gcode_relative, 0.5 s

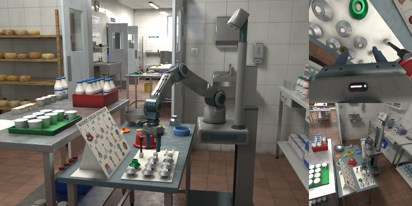R 413 533 97, 0 -1 -100, 71 -71 0, 74. Base. Camera 229 2030 609, 11 -98 -18, -99 -12 0

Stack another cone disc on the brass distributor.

G91 G1 X0.6 Y0.8 Z-6.6
